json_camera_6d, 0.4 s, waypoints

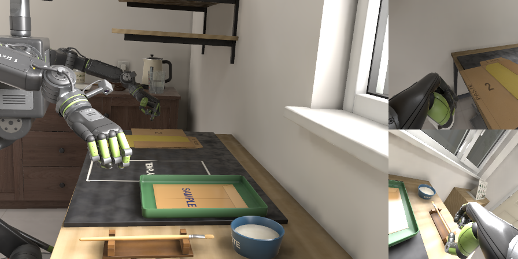R -160 84 832, 21 97 14, 71 -6 -70, 15, tips 17 26 107, 17 68 108, 7 44 75, -10 40 67, -21 39 59. L -188 -48 1814, 5 93 -36, -98 -2 -19, 0, tips 21 -44 80, 17 -47 124, 6 -44 74, -10 -40 66, -22 -39 60. Base. Camera 413, 6 -97 -22
{"right": {"position": [-0.160, 0.084, 0.832], "rotation": [0.667, -0.247, 0.703, 0.714, -0.058, -0.698], "gripper": 0.015, "thumb": [0.017, 0.026, 0.107], "index": [0.017, 0.068, 0.108], "middle": [0.007, 0.044, 0.075], "ring": [-0.010, 0.040, 0.067], "little": [-0.021, 0.039, 0.059]}, "left": {"position": [-0.188, -0.048, 1.814], "rotation": [0.187, -0.366, -0.912, -0.981, -0.021, -0.193], "gripper": 0.000, "thumb": [0.021, -0.044, 0.080], "index": [0.017, -0.047, 0.124], "middle": [0.006, -0.044, 0.074], "ring": [-0.010, -0.040, 0.066], "little": [-0.022, -0.039, 0.060]}, "base": [0.000, 0.000, 0.000]}

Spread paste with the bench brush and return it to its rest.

{"right": {"position": [-0.116, 0.149, 0.805], "rotation": [0.919, -0.098, 0.382, 0.393, 0.141, -0.909], "gripper": 0.015, "thumb": [0.017, 0.026, 0.107], "index": [0.017, 0.068, 0.108], "middle": [0.007, 0.044, 0.075], "ring": [-0.010, 0.040, 0.066], "little": [-0.021, 0.039, 0.059]}, "left": {"position": [-0.187, -0.048, 1.814], "rotation": [0.188, -0.366, -0.911, -0.981, -0.022, -0.193], "gripper": 0.000, "thumb": [0.022, -0.045, 0.080], "index": [0.017, -0.048, 0.125], "middle": [0.006, -0.043, 0.075], "ring": [-0.010, -0.040, 0.066], "little": [-0.022, -0.038, 0.060]}, "base": [0.000, 0.000, 0.000]}
